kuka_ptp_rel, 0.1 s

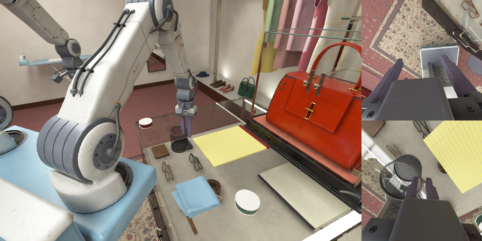R joints 1 46 101 0 32 -1, 727 -195 1008, 0 0 -100, 0 -100 0, 16. L joints 6 16 126 0 38 -6, 609 221 1133, 0 0 -100, 0 -100 0, 80. Torso joints 875. Camera 118 -447 1469, 78 36 -51, 39 -92 -4

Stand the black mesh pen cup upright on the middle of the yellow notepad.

; hold
